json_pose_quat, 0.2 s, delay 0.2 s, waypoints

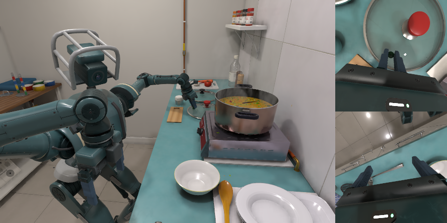R 325 -347 1046, 0 0 -100, 0 100 0, 110. L 367 535 899, 29 28 -91, 70 -71 0, 16. Base. Camera 603 -660 1411, -30 86 -41, 95 32 -3
{"right": {"position": [0.325, -0.347, 1.046], "rotation": [0.000, 0.000, -1.000, 0.000], "gripper": 0.110}, "left": {"position": [0.367, 0.535, 0.899], "rotation": [0.078, -0.905, -0.371, -0.192], "gripper": 0.016}, "base": [0.000, 0.000, 0.000]}

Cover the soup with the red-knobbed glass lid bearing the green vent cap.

{"left": {"position": [0.367, 0.535, 0.903], "rotation": [0.078, -0.905, -0.372, -0.192], "gripper": 0.030}}
